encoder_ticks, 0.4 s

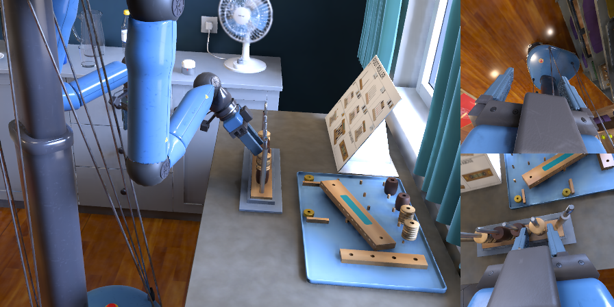R joints -29 -13 127 -38 -95 60, 415 -185 148, 49 -42 -76, -65 -76 0, 39. L joints 6 -29 132 0 -103 0, 256 233 64, 0 0 -100, 10 -100 0, 94. Torso joints 744. Base. Camera -476 -1188 832, 55 69 -47, 80 -60 4
1717,1895,3490,1618,962,2730,39,2115,1723,3547,2051,875,2046,94,744,0,0,2048

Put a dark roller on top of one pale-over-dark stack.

1803,1969,3559,1657,893,2570,54,2115,1723,3547,2051,875,2047,94,743,0,0,2048
